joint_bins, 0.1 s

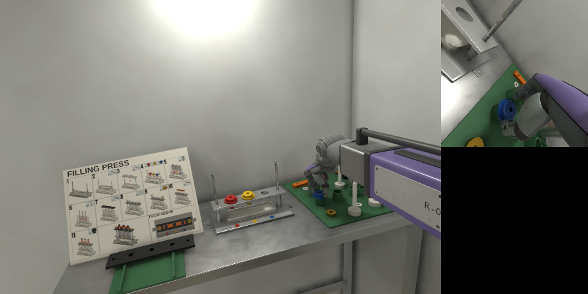R joints 3 87 82 -8 -49 -10, 724 -56 921, 2 -24 -97, 100 9 0, 26, tips 15 16 122, 15 78 123, 6 36 87, -9 32 78, -19 32 70. Torso joints 650. Base. Camera 8 356 1366, 95 -12 -29, -16 -98 -14

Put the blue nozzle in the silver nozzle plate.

128 128 128 128 128 128 72 128 128 128 128 128 128 128 128 128 128 128 128 128 128 128 128 128 128 128
